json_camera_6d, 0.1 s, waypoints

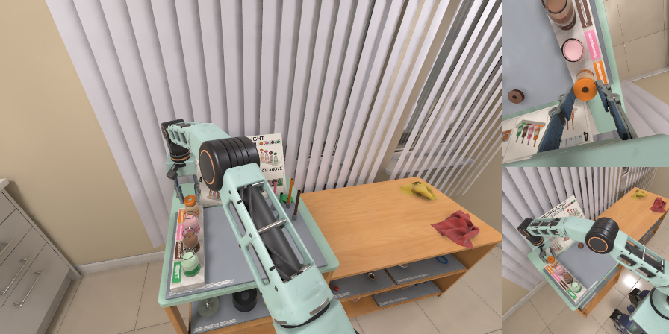R -241 117 815, 0 82 57, -99 9 -13, 47. Base. Camera 699, 0 -82 -57
{"arm": {"position": [-0.241, 0.117, 0.815], "rotation": [0.160, 0.559, -0.814, -0.987, 0.087, -0.134], "gripper": 0.047}, "base": [0.000, 0.000, 0.000]}

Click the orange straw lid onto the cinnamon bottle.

{"arm": {"position": [-0.240, 0.119, 0.817], "rotation": [0.158, 0.558, -0.815, -0.987, 0.085, -0.133], "gripper": 0.062}, "base": [0.000, 0.000, 0.000]}
